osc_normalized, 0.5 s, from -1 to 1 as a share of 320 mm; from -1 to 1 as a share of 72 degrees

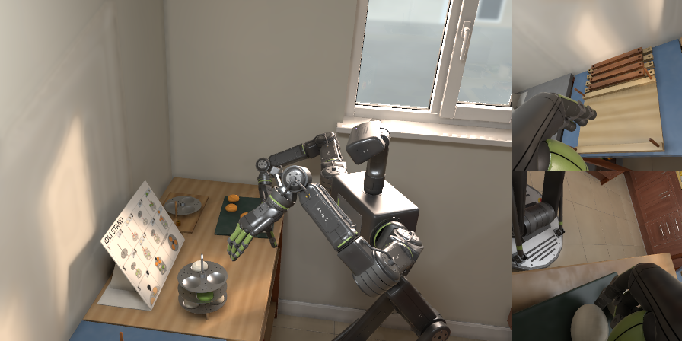R 192 -518 30, 34 7 -94, -19 98 0, 32, tips 15 15 124, 15 79 125, 6 44 68, -10 40 61, -21 40 55. L 501 202 423, 0 0 -100, -100 0 0, 96, tips 15 12 123, 21 -106 124, 4 -106 125, -13 -107 122, -28 -104 102. Base. Camera 869 1217 1194, -30 -84 -45, -94 33 3

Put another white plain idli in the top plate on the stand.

[0.057, 0.068, 0.108, 0.000, 0.000, 0.000, 0.65, 0.000, 0.000, 0.000, 0.000, 0.000, 0.000, 0.000, 0.000, -0.006, 0.000, 0.003, -0.005, 0.000, 0.000, 0.000, 0.000, 0.000, 0.000, 0.000, 0.000, 0.000, -1.00, 0.000, 0.000, 0.000, 0.000, 0.000, 0.000, 0.000, 0.000, 0.000, 0.000, 0.000, 0.000, 0.000, 0.000, 0.000, 0.000, 0.000, 0.000]
